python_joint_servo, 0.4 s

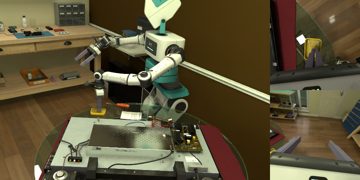R joints 70 41 -64 108 -145 72 55, 648 -158 267, 81 11 -57, 13 -99 0, 128. L joints 66 21 -70 63 -115 89 31, 571 166 22, 0 0 -100, -12 -99 0, 5. Torso joints 306. Base. Camera 923 1664 888, -34 -84 -42, -94 35 6
right.servo_j([1.224, 0.717, -1.119, 1.879, -2.532, 1.260, 0.956])
right.gripper.move(0.128)
left.servo_j([1.154, 0.368, -1.230, 1.094, -2.000, 1.549, 0.541])
left.gripper.move(0.005)
torso.move(0.306)
base.move(0.000, 0.000, 0.000)

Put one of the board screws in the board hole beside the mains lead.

left.servo_j([1.207, 0.512, -1.193, 1.303, -1.995, 1.590, 0.577])
left.gripper.move(0.000)
